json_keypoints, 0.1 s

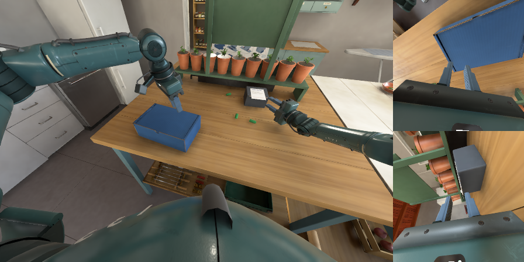R 723 -306 87, 89 46 -5, -5 -2 -100, 31. L 511 125 181, 15 -17 -97, 76 65 0, 27. Base. Head 6 46. Camera 109 8 472, 69 7 -72, 10 -99 0
{"right": {"points": [616.3, -361.4, 93.8, 723.9, -305.6, 112.7, 721.5, -306.8, 62.0]}, "left": {"points": [492.9, 145.2, 297.9, 528.9, 140.2, 181.1, 492.9, 109.6, 180.9]}, "base": [0.0, 0.0, 0.000], "head": [0.105, 0.801]}

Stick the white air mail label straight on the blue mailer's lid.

{"right": {"points": [624.0, -357.6, 92.9, 731.6, -301.8, 108.8, 729.0, -303.0, 62.1]}, "left": {"points": [493.2, 145.2, 297.7, 529.1, 140.2, 180.9, 493.2, 109.6, 180.7]}}
